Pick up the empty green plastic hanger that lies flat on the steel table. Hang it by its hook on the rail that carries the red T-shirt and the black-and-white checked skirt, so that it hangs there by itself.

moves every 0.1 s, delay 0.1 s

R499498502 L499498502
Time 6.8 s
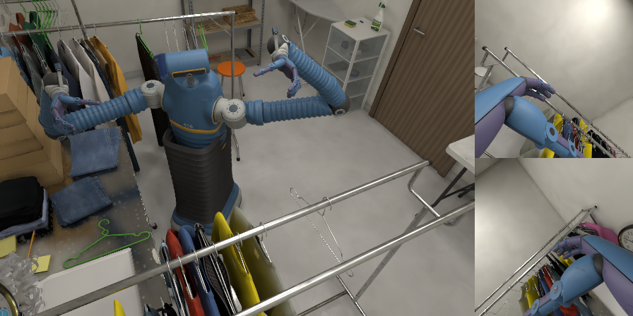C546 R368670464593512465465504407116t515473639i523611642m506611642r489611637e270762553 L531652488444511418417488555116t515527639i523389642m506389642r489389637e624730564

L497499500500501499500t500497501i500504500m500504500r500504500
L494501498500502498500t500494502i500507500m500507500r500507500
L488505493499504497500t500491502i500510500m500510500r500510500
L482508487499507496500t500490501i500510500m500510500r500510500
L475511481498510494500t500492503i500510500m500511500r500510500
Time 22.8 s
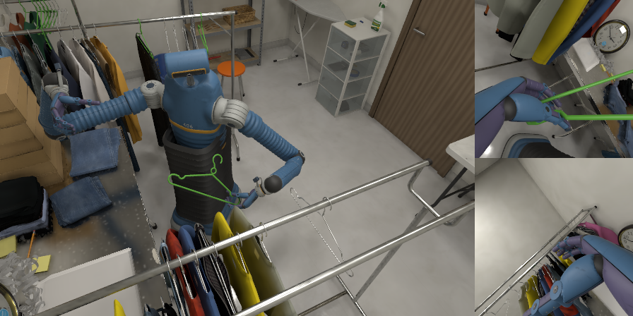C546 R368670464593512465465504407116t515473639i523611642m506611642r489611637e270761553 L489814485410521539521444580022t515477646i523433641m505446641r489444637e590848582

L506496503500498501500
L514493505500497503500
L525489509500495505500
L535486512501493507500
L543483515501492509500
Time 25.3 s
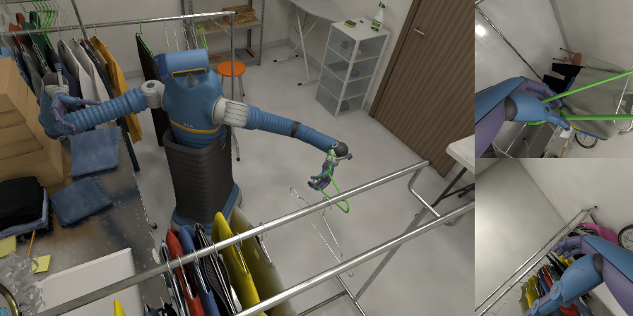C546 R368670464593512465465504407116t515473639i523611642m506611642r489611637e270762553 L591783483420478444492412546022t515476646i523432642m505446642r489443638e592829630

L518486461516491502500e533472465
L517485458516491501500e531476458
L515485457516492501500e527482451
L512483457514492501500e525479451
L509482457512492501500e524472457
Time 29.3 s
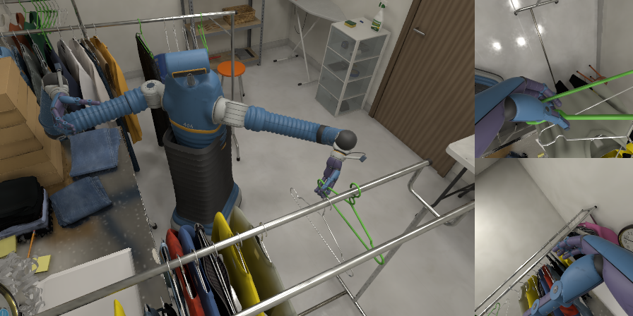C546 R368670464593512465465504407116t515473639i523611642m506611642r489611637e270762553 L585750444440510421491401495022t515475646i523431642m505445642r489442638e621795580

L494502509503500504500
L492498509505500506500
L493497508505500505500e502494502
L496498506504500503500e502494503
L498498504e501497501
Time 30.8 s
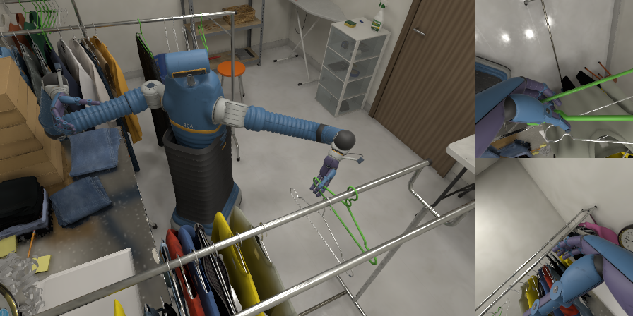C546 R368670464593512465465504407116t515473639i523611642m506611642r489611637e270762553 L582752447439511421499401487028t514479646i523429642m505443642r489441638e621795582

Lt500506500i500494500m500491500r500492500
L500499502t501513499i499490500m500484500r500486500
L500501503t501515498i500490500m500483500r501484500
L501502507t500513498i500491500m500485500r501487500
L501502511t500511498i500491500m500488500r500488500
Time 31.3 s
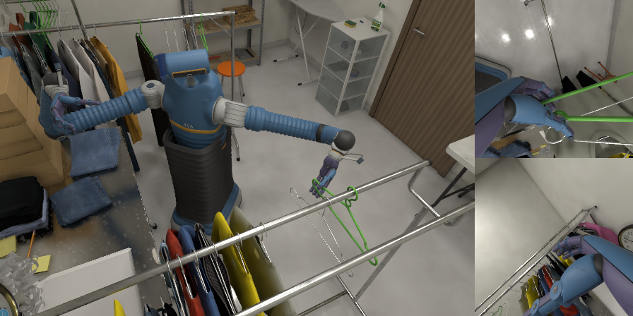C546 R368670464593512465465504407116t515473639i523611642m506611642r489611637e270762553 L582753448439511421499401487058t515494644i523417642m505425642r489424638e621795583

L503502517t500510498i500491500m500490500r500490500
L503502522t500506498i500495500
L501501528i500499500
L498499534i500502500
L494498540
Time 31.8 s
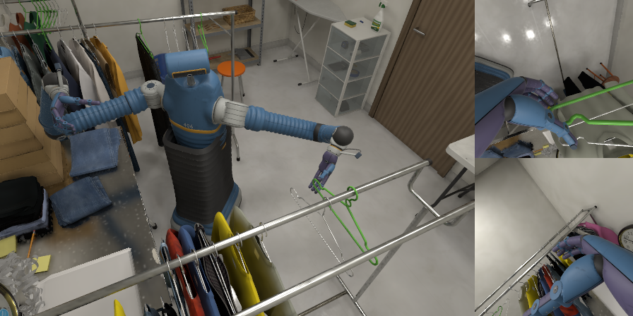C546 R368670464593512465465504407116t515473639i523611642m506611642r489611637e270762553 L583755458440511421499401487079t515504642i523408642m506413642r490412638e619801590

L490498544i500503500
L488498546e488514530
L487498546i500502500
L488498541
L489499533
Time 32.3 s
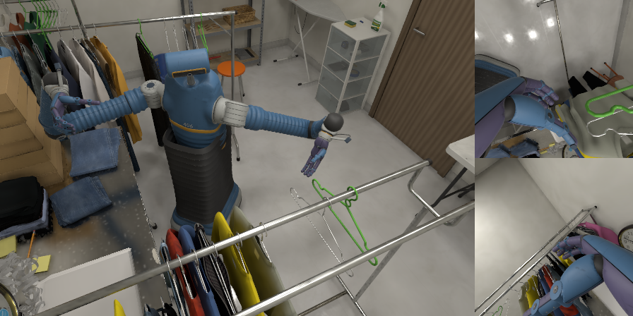C546 R368670464593512465465504407116t515473639i523611642m506611642r489611637e270762553 L578755481440511421499401487077t515504642i523412642m506413642r490412638e613809605

L493499523
L495498515
L498498508
L499498504
hold
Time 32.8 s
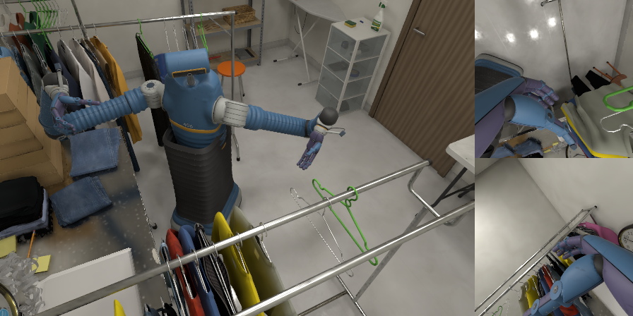C546 R368670464593512465465504407116t515473639i523611642m506611642r489611637e270762553 L575755490440511421499401487077t515504642i523412642m506413642r490412638e609813612

hold
hold
hold
hold
hold
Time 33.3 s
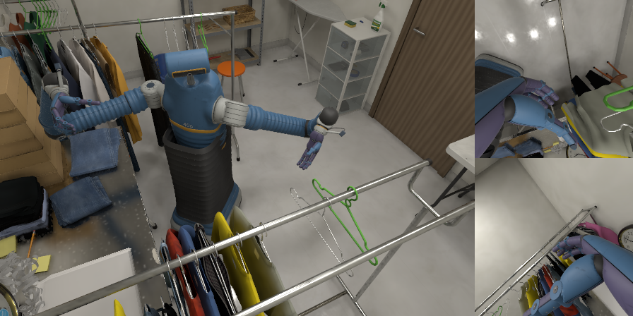C546 R368670464593512465465504407116t515473639i523611642m506611642r489611637e270762553 L575755490440511421499401487077t515504642i523412642m506413642r490412638e609813612

hold
hold
hold
hold
hold
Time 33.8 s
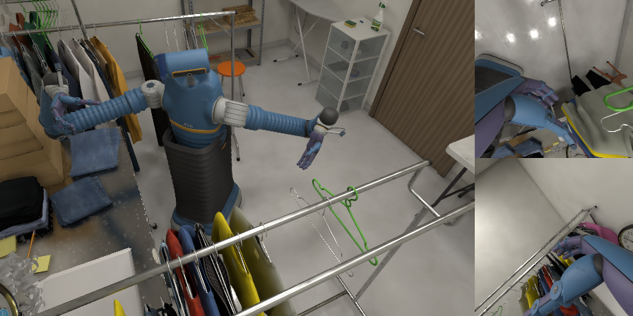C546 R368670464593512465465504407116t515473639i523611642m506611642r489611637e270762553 L575755490440511421499401487077t515504642i523412642m506413642r490412638e609813612

hold
hold
hold
hold
hold
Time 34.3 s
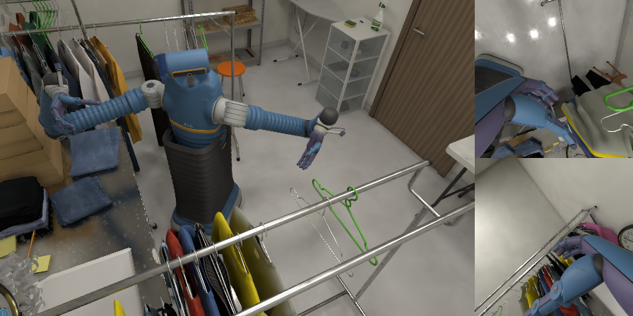C546 R368670464593512465465504407116t515473639i523611642m506611642r489611637e270762553 L575755490440511421499401487077t515504642i523412642m506413642r490412638e609813612

done
